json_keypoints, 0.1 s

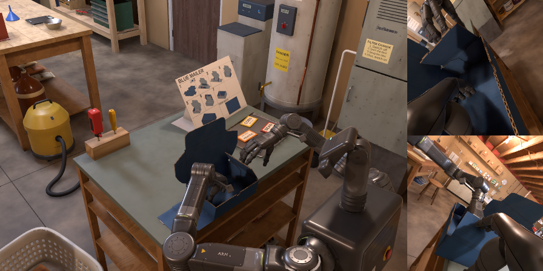R 488 -150 969, 9 43 -90, 18 88 44, 96, tips 15 -12 123, 21 104 125, 4 107 125, -12 107 121, -28 104 103. L 528 31 876, 11 1 -99, -20 98 -1, 85, tips 14 4 124, 21 -95 125, 4 -96 125, -13 -96 122, -28 -97 106. Base. Camera -187 827 1874, 59 -59 -55, -70 -71 2
{"right": {"points": [477.3, -202.2, 1076.3, 477.2, -201.4, 943.0, 498.6, -99.5, 994.0], "thumb": [15.5, -12.3, 123.0], "index": [20.7, 104.1, 124.8], "middle": [4.0, 106.5, 125.0], "ring": [-12.0, 106.9, 121.2], "little": [-27.9, 103.5, 102.7]}, "left": {"points": [514.8, 29.9, 995.5, 517.7, 82.4, 875.6, 538.4, -20.4, 876.9], "thumb": [13.6, 4.1, 124.2], "index": [20.5, -95.4, 125.0], "middle": [3.9, -96.1, 125.1], "ring": [-12.6, -96.5, 121.7], "little": [-27.8, -96.8, 105.9]}, "base": [0.0, 0.0, 0.000]}

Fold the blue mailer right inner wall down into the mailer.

{"right": {"points": [478.6, -201.8, 1075.5, 478.2, -201.2, 942.3, 499.7, -99.2, 993.2], "thumb": [15.4, -8.8, 123.5], "index": [21.3, 106.1, 124.1], "middle": [4.0, 106.4, 125.1], "ring": [-12.0, 105.4, 121.2], "little": [-27.9, 103.2, 103.0]}, "left": {"points": [515.3, 30.7, 980.3, 517.3, 83.4, 861.0, 537.5, -16.8, 860.9], "thumb": [14.9, 1.3, 124.5], "index": [21.1, -95.4, 125.4], "middle": [3.9, -96.3, 125.1], "ring": [-12.6, -96.6, 121.6], "little": [-27.8, -97.3, 106.9]}}
